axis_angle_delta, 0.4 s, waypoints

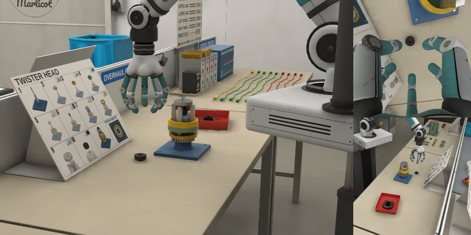R 561 148 162, 0 0 -100, -72 69 0, 68, tips 0 -42 146, 40 -13 147, 24 34 147, -25 34 147, -40 -13 147. Camera -504 1169 490, 66 -71 -24, -73 -68 1

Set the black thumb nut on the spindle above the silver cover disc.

position: 0.3 1.7 -12.2; rotation: 0.09 -0.08 -0.99 3.4; gripper: 6.8; thumb: 0.0 0.0 0.0; index: 0.0 0.0 0.0; middle: 0.0 0.0 0.0; ring: 0.0 0.0 0.0; little: 0.0 0.0 0.0
